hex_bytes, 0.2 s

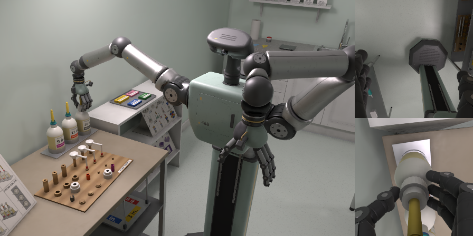R -511 768 1659, 0 100 -1, 89 0 -46, 38, tips 0 -28 145, 23 26 146, 0 28 147, -23 25 147. L 218 520 758, 0 100 0, -83 0 56, 126, tips 0 76 145, 23 -74 147, 0 -74 147, -23 -74 147. Base. Camera 940, 2 44 90, 100 -5 0

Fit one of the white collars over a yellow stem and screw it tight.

8008008008067F17E8D298008167FC8007F47FA8008447FF8007F47FA800800800800800800000800800800800800800800800800800800800800800800
